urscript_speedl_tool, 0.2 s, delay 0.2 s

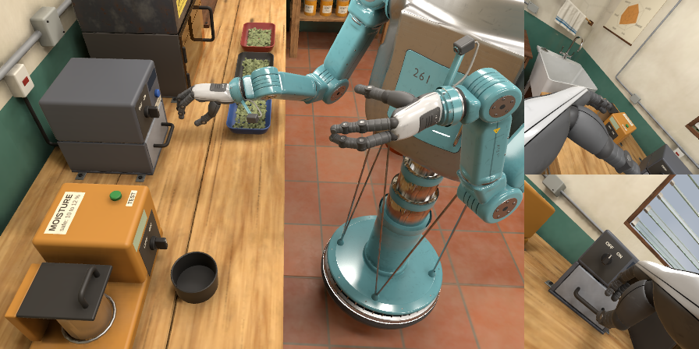R -184 636 813, -57 82 3, -82 -57 4, 29, tips 15 25 125, 21 68 126, 4 69 125. L 147 391 521, -87 17 46, 45 -8 89, 96, tips 15 12 123, 21 -106 124, 4 -106 125. Camera 754, 0 72 69, 100 0 0

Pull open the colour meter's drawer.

speedl(in_tool([0.000, 0.020, 0.036, 0.00, 0.00, 0.00]), a=5) # right
rq_move(205) # right
set_thumb([0.000, -0.002, 0.004]) # right
set_index([0.000, 0.004, 0.004]) # right
set_middle([0.000, -0.007, 0.004]) # right
speedl(in_tool([0.000, 0.000, 0.000, 0.00, 0.00, 0.00]), a=5) # left
rq_move(0) # left
set_thumb([0.000, 0.000, 0.000]) # left
set_index([0.000, 0.000, 0.000]) # left
set_middle([0.000, 0.000, 0.000]) # left
